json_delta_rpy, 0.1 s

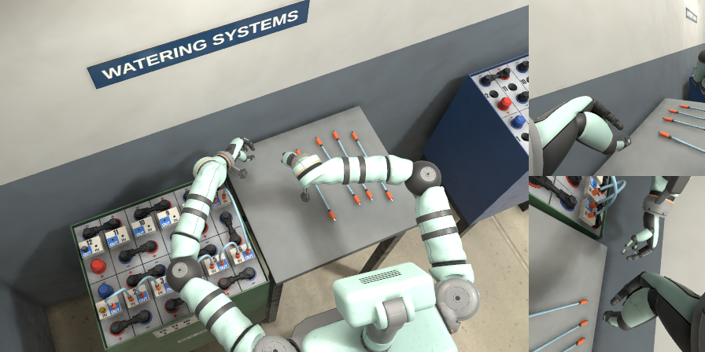R 591 -34 1059, 25 -54 -80, 77 61 -17, 5, tips 13 27 104, 13 52 105, 5 36 62. L 683 85 1024, 0 -61 -79, -91 32 -25, 5, tips 13 -26 104, 13 -52 105, 6 -37 62. Base. Camera -36 314 2394, 41 -16 -90, -32 -95 2

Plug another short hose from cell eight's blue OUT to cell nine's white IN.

{"base": {"forward": 3.7, "left": -27.0, "turn_left": 0.4}}
